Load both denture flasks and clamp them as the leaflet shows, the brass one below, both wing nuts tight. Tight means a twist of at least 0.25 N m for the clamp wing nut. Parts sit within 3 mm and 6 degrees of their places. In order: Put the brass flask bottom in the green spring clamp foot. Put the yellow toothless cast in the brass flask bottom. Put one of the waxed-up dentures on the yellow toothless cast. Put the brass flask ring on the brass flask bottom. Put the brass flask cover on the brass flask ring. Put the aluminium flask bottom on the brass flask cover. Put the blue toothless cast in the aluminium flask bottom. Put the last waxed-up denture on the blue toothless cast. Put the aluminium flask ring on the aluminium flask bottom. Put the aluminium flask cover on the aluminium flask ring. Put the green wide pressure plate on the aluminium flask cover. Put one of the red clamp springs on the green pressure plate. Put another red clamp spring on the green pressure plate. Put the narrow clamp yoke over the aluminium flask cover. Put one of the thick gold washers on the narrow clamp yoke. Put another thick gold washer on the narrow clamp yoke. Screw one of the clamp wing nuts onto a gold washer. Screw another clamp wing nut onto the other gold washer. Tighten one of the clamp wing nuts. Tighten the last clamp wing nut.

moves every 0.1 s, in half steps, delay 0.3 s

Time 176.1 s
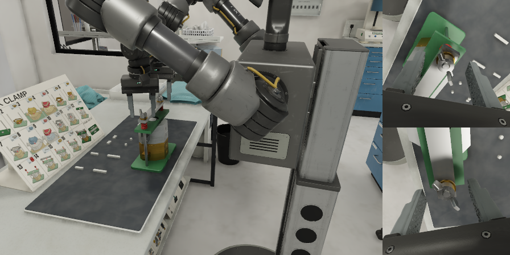C525 R471589497500600500401500514057e509490541 L461589457500600501400500491056e456502397

L500500500
R500500498500502500460 L500500500500502500460
R500500498500514500460 L500500500500516500460
R500500500500528500460 L500500500500532500460
R500500500500544500460 L500500500500550502464
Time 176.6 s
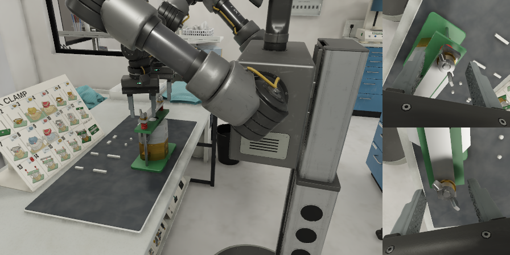C525 R471589497500600500401500514057e509490541 L461589457500600501400500491056e456502397

R500500500500560500472 L500500500500566502500e510488503
R500500500500578500500 L500500500500588500500
R500500500500594500500e495508507 L500500500500608500500
R500500500500604500500 L500500500500618500500
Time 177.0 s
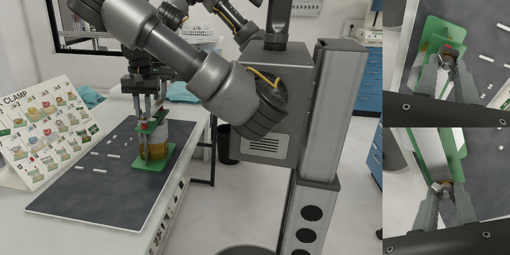C525 R471589497500600500409500542021e508491542 L461589457500600500403500523021e456501397

R500500500500606500500 L500500500500620500500e512486503
R500500500500606500500 L500500500500620500500
R500500500500606500500e495510507 L500500500500620500500
R500498500500606500500 L500500500500620500500
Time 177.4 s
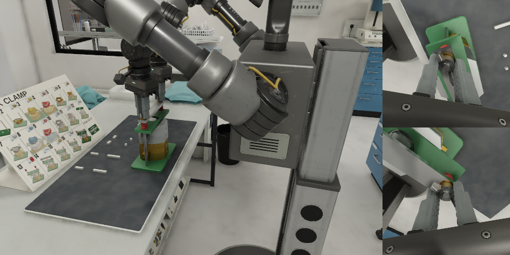C525 R471589497500600500448500585021e507493543 L461589457500600500438500579021e458499398

R500498500500606500500 L500500500500620500500
R500498500500608500500 L500498500500620500500e514484504
R500498500500606500500 L500498500500620500500
R500498500500606500500e495506505 L500498500502620500500
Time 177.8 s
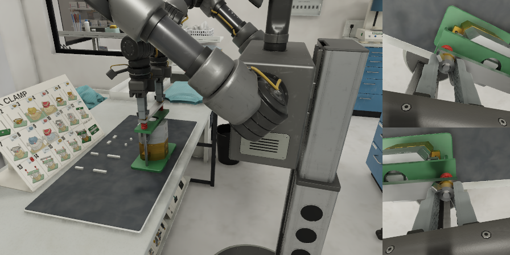C525 R471589497500600500527500596021e505496545 L461589457501600500526500596021e460497398

R500498500500606500500 L500498500502620500500
R500498500500608500500 L500498502500620500500e514484504
R500498500500608500500 L500498502500620500500
R500498500500608500500e496508504 L500498502500622500500
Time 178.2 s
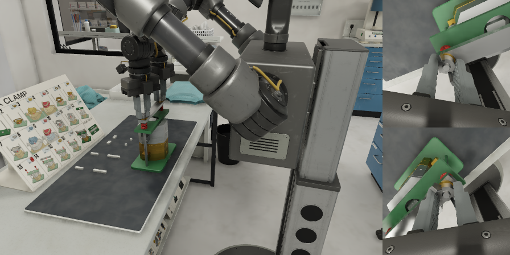C525 R471589497500600500585500553021e504498547 L461589457500600500589500546021e462494399

R500498500500606500500 L500498502500620500500
R500498500500600500500 L500498502500612500500
R500498500500592500500 L500498502500602500500e514486502
R500498498500580500500 L500498500500590500500
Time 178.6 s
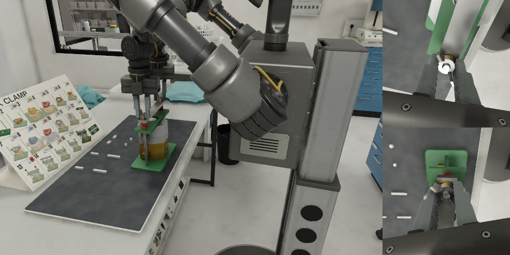C525 R471589497500600500600500492021e503500548 L461589457500600499597500476021e464492400

R500498500500570500500 L500498500500578500500
R500498500500558500500e500500502 L500498500500566500500
R500498500500548500500 L500498500500554500500
R500498500500530500500 L500498500500534500500
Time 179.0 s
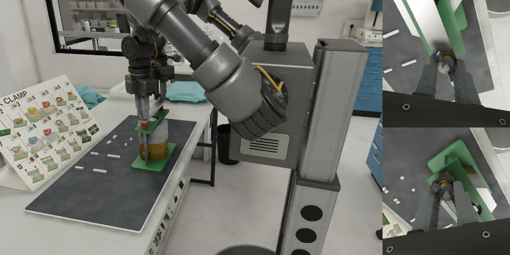C525 R471589497500600500579500438021e502502548 L461589457500600500562500421021e467490400

R500498500500516500500
L500498500500506500500
hold
hold
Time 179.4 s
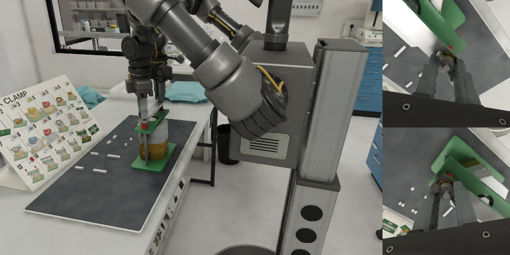C525 R471589497500600500560500420021e502502549 L461589457500600500535500406021e467489401

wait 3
R502496500
hold
hold
R502496500500502500535 L500498500500502500535
hold
hold
R500498500
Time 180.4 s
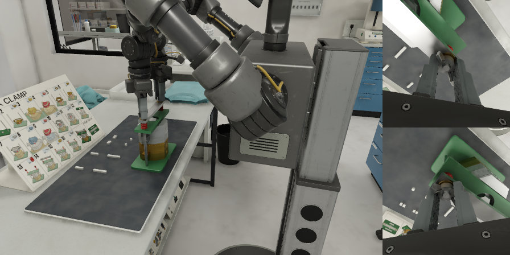C525 R471589497500600500559500419021e502502549 L461589457500600500535500406021e467489401

hold
hold
R500486500 L500486500
R500460500 L502458500
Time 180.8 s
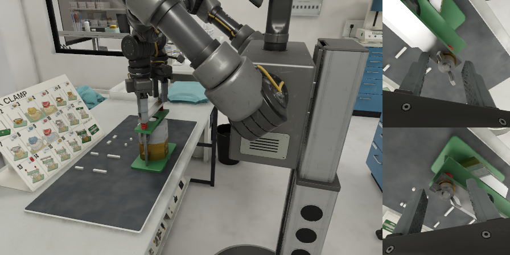C525 R471588497500600500558500419056e502502549 L461589457500600500534500406056e467489401

R506432515e540458505 L498432486
R515418542e569438516 L489418456e541458442
R526426573e582444540 L481426423e538462418
R532450600e581470566 L472450398
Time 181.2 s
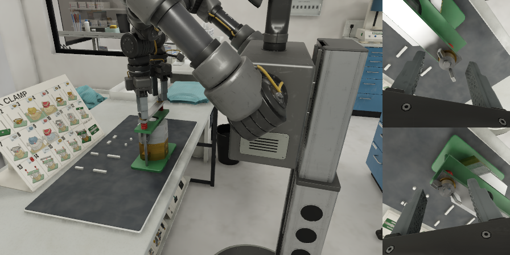C525 R470584498500600500558500419056e505498549 L461584457500600500534500406056e471485398

R532476604e568492572 L470476396e500504399
R524490589e560490551 L472490414e494516417
R513494558e546484523 L480494443
R509496529e525488507 L490496469
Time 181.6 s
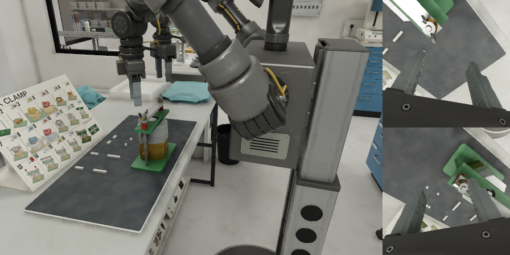C525 R476571513500600500558500419056e521491560 L457571441499600500534500406056e475481379

R505496511 L498496486
hold
hold
hold
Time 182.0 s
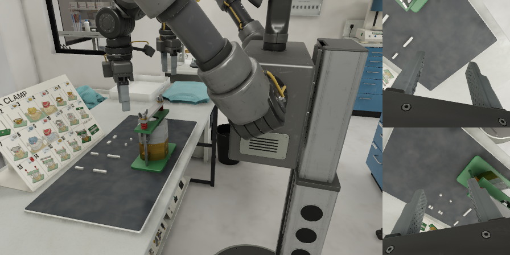C525 R479570523500600500558500419056e527489564 L453570431500600500534500406056e475482372

hold
hold
hold
R502500500
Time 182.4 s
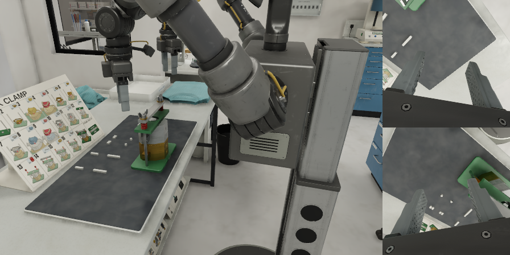C525 R479570524500600500558500419056e527489564 L453570431500600500534500406056e475482372

hold
hold
hold
hold
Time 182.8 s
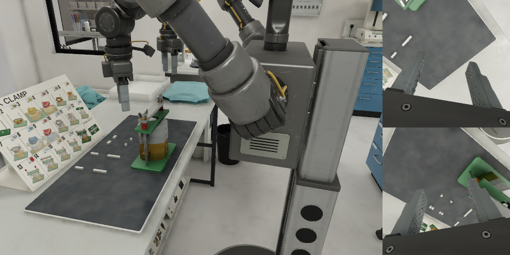C525 R479570524500600500558500419056e527489564 L453570431500600500534500406056e475482372

hold
hold
hold
hold
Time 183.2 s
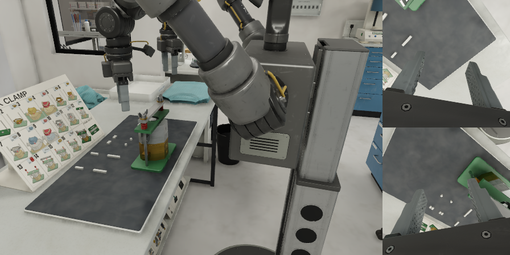C525 R479570524500600500558500419056e527489564 L453570431500600500534500406056e475482372

L500500500
hold
hold
hold
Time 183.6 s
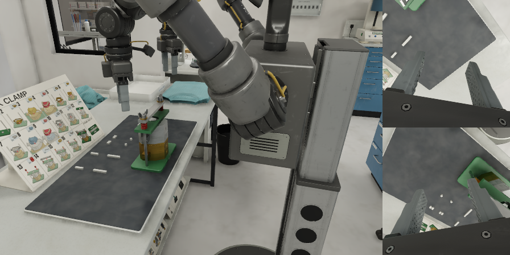C525 R479570524500600500558500419056e527489564 L453570431500600500534500406056e475482372

done
